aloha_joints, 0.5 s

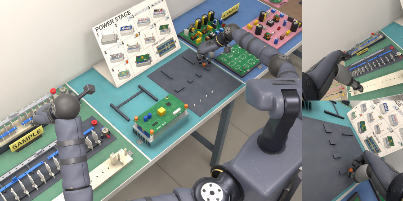R joints 72 46 -74 38 112 -61 -61, 672 -430 18, 0 0 -100, 74 68 0, 3, tips 15 33 125, 16 57 126, 6 44 73, -10 40 65, -21 39 59. L joints 98 67 -59 93 74 -97 30, 540 420 353, 0 0 -100, -99 -17 0, 96, tips 15 12 123, 21 -106 124, 4 -106 125, -13 -107 122, -28 -104 102. Torso joints 627. Base. Camera -208 688 1333, 49 -44 -75, -65 -76 1
[1.708, 1.162, -1.024, 1.629, 1.288, -1.700, 0.529, 1.00, 0.015, 0.012, 0.123, 0.021, -0.106, 0.124, 0.004, -0.106, 0.125, -0.013, -0.107, 0.122, -0.028, -0.104, 0.102, 1.264, 0.798, -1.288, 0.670, 1.957, -1.070, -1.071, 0.03, 0.015, 0.033, 0.125, 0.016, 0.057, 0.126, 0.006, 0.044, 0.073, -0.010, 0.040, 0.065, -0.021, 0.039, 0.059, 0.627, 0.000, 0.000, 0.000]

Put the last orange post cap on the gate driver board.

[1.708, 1.162, -1.024, 1.629, 1.288, -1.700, 0.529, 1.00, 0.015, 0.012, 0.123, 0.021, -0.106, 0.124, 0.004, -0.106, 0.125, -0.013, -0.107, 0.122, -0.028, -0.104, 0.102, 1.313, 0.839, -1.287, 0.750, 1.921, -1.105, -0.994, 0.00, 0.017, 0.049, 0.120, 0.018, 0.043, 0.120, 0.006, 0.044, 0.068, -0.010, 0.040, 0.059, -0.021, 0.039, 0.055, 0.627, 0.000, 0.000, 0.000]
